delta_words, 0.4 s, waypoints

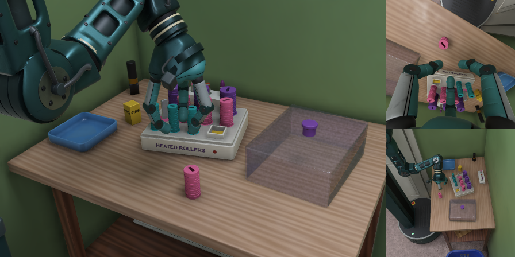R -43 374 696, -2 100 2, -81 -3 59, 37, tips 0 -27 153, 24 14 153, -23 14 152. Camera 1309, -3 49 87, 100 5 0

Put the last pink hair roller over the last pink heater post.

R right 14 down 38 near 36 tipnear 1 cw 13 tipright 1 open 1t500500500i500500500m500500500
